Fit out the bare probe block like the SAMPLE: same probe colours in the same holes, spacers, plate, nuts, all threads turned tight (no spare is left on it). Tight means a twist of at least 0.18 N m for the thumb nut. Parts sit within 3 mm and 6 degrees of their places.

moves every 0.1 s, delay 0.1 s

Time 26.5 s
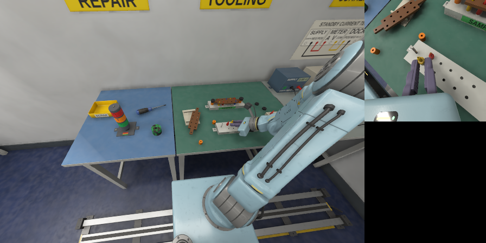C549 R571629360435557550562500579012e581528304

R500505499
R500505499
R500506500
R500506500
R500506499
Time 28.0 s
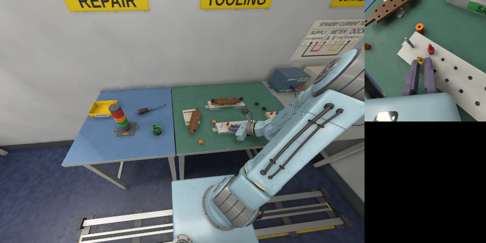C549 R571638360435557550562500579012e588533309

hold
hold
R500500500500500500510
R500500500500500500504
hold
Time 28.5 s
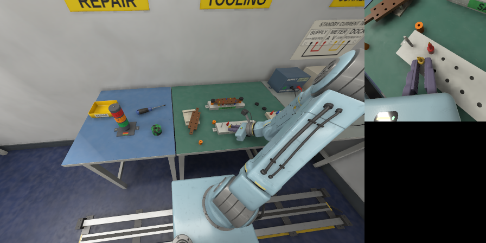C549 R571639360435557550562500579014e589533309

hold
R501498501
R501486501
R501473500500501500500
R513469500499507499500
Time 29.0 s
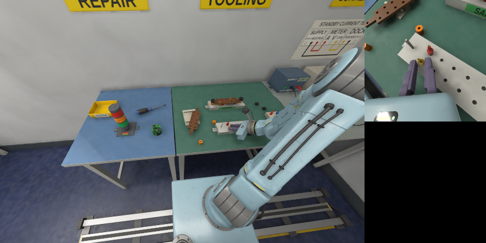C549 R571635360436557551562500579016e587532308

R531473500498515498503
R545483499497523497500
R553494499496527497500
R557500500495529497500
R559501499494530497503
